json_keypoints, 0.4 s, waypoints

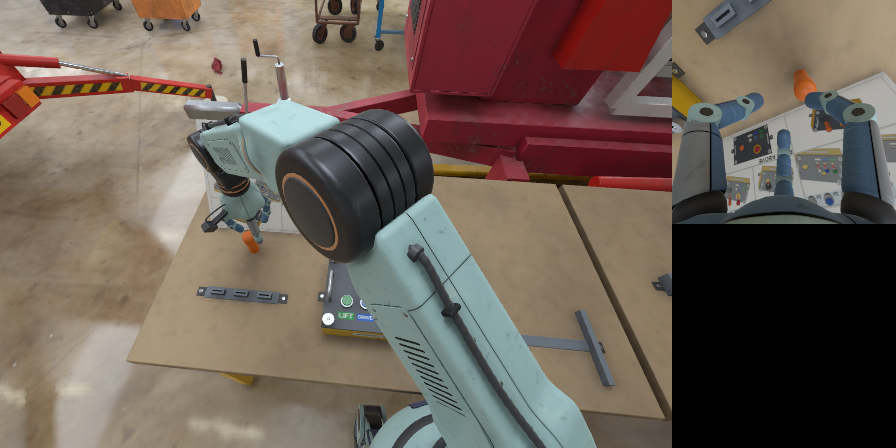R 412 454 122, 0 -1 -100, 84 54 -1, 53, tips 0 -34 146, 30 17 146, -30 17 147. Base. Camera 41 217 701, 57 5 -82, 10 -100 0
{"arm": {"points": [412.7, 455.3, 242.3, 381.6, 434.0, 122.6, 443.3, 473.6, 122.0], "thumb": [0.0, -34.4, 146.1], "index": [30.4, 17.4, 146.3], "middle": [-30.0, 17.1, 146.7]}, "base": [0.0, 0.0, 0.000]}

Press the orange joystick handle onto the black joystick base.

{"arm": {"points": [420.7, 484.3, 224.1, 388.6, 465.3, 104.3, 452.1, 502.4, 103.9], "thumb": [0.0, -33.6, 146.1], "index": [30.5, 17.4, 146.3], "middle": [-30.2, 17.1, 146.7]}, "base": [-0.1, 0.0, 0.000]}
